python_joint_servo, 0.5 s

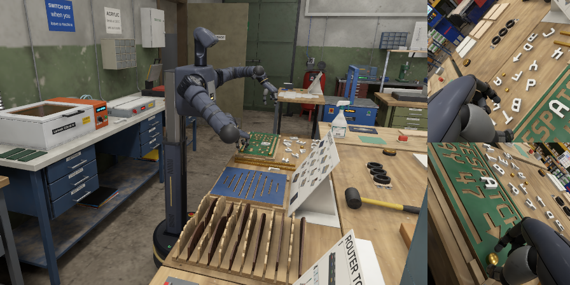R joints 56 27 -104 133 9 -82 79, 312 13 45, 3 2 -100, 83 55 4, 12, tips 15 27 125, 16 64 125, 7 44 67, -9 40 59, -22 39 54. L joints 96 87 -86 134 78 -65 34, 425 291 273, 0 0 -100, -95 30 0, 31, tips 15 -15 125, 15 -79 126, 6 -44 74, -10 -40 66, -22 -39 60. Torso joints 780. Base. Camera 620 -1650 653, -27 91 -32, 96 29 2
right.servo_j([0.971, 0.476, -1.820, 2.322, 0.158, -1.424, 1.371])
right.gripper.move(0.012)
right.move_thumb(0.015, 0.027, 0.125)
right.move_index(0.016, 0.064, 0.125)
right.move_middle(0.007, 0.044, 0.067)
right.move_ring(-0.009, 0.040, 0.059)
right.move_little(-0.022, 0.039, 0.054)
left.servo_j([1.678, 1.511, -1.498, 2.344, 1.356, -1.139, 0.594])
left.gripper.move(0.031)
left.move_thumb(0.015, -0.015, 0.125)
left.move_index(0.015, -0.079, 0.126)
left.move_middle(0.006, -0.044, 0.074)
left.move_ring(-0.010, -0.040, 0.066)
left.move_little(-0.022, -0.039, 0.060)
torso.move(0.780)
base.move(0.000, 0.000, 0.000)

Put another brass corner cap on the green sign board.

right.servo_j([1.018, 0.468, -1.782, 2.377, 0.232, -1.479, 1.369])
right.gripper.move(0.020)
right.move_thumb(0.015, 0.022, 0.124)
right.move_index(0.015, 0.071, 0.125)
right.move_middle(0.006, 0.045, 0.071)
right.move_ring(-0.009, 0.040, 0.064)
right.move_little(-0.021, 0.039, 0.058)
left.servo_j([1.680, 1.511, -1.497, 2.344, 1.357, -1.141, 0.595])
left.move_little(-0.021, -0.039, 0.060)
